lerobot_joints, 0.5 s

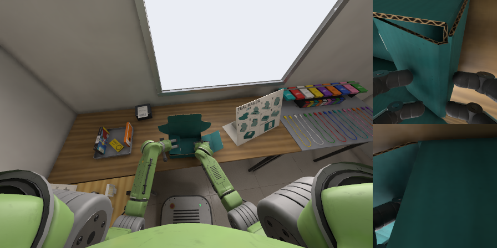R joints -21 -38 58 61 -7 -58 -45, 492 -118 20, 60 -8 -80, 1 100 -9, 0, tips 18 -10 130, 18 5 130, -18 8 130, -18 -7 131. L joints -7 -28 30 95 35 -76 -59, 478 93 70, 51 -28 -81, 0 94 -33, 39, tips 18 25 129, 18 -30 130, -18 -19 129, -18 20 129. Torso joints 779. Base. Camera 102 -2 835, 57 -1 -82, -2 -100 0
{"right_j1.pos": -20.8, "right_j2.pos": -38.5, "right_j3.pos": 57.8, "right_j4.pos": 61.2, "right_j5.pos": -6.8, "right_j6.pos": -57.5, "right_j7.pos": -45.3, "right_grip.pos": 0, "right_thumb_x.pos": 18.2, "right_thumb_y.pos": -9.8, "right_thumb_z.pos": 130.2, "right_index_x.pos": 18.4, "right_index_y.pos": 4.8, "right_index_z.pos": 129.8, "right_middle_x.pos": -18.4, "right_middle_y.pos": 7.7, "right_middle_z.pos": 129.6, "right_ring_x.pos": -18.4, "right_ring_y.pos": -6.9, "right_ring_z.pos": 130.5, "left_j1.pos": -7.0, "left_j2.pos": -27.8, "left_j3.pos": 30.0, "left_j4.pos": 95.4, "left_j5.pos": 35.4, "left_j6.pos": -75.9, "left_j7.pos": -58.9, "left_grip.pos": 31, "left_thumb_x.pos": 18.3, "left_thumb_y.pos": 24.9, "left_thumb_z.pos": 129.3, "left_index_x.pos": 18.4, "left_index_y.pos": -29.8, "left_index_z.pos": 130.2, "left_middle_x.pos": -18.4, "left_middle_y.pos": -18.5, "left_middle_z.pos": 128.5, "left_ring_x.pos": -18.4, "left_ring_y.pos": 19.8, "left_ring_z.pos": 129.1, "t1.pos": 779.0, "forward.pos": 0.0, "left.pos": 0.0, "turn_left.pos": 0.0}

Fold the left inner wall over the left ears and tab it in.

{"right_j1.pos": -21.1, "right_j2.pos": -38.2, "right_j3.pos": 57.5, "right_j4.pos": 60.9, "right_j5.pos": -7.5, "right_j6.pos": -57.6, "right_j7.pos": -44.6, "right_grip.pos": 0, "right_thumb_x.pos": 18.3, "right_thumb_y.pos": 2.2, "right_thumb_z.pos": 120.4, "right_index_x.pos": 18.4, "right_index_y.pos": -9.7, "right_index_z.pos": 121.0, "right_middle_x.pos": -18.4, "right_middle_y.pos": -7.2, "right_middle_z.pos": 122.5, "right_ring_x.pos": -18.4, "right_ring_y.pos": 12.1, "right_ring_z.pos": 115.5, "left_j1.pos": -12.7, "left_j2.pos": -30.6, "left_j3.pos": 27.2, "left_j4.pos": 98.3, "left_j5.pos": 20.4, "left_j6.pos": -64.2, "left_j7.pos": -56.3, "left_grip.pos": 28, "left_thumb_x.pos": 18.3, "left_thumb_y.pos": 25.4, "left_thumb_z.pos": 129.4, "left_index_x.pos": 18.4, "left_index_y.pos": -26.4, "left_index_z.pos": 129.8, "left_middle_x.pos": -18.4, "left_middle_y.pos": -18.5, "left_middle_z.pos": 128.9, "left_ring_x.pos": -18.4, "left_ring_y.pos": 17.9, "left_ring_z.pos": 128.5, "t1.pos": 778.8, "forward.pos": 0.0, "left.pos": 0.1, "turn_left.pos": 0.0}
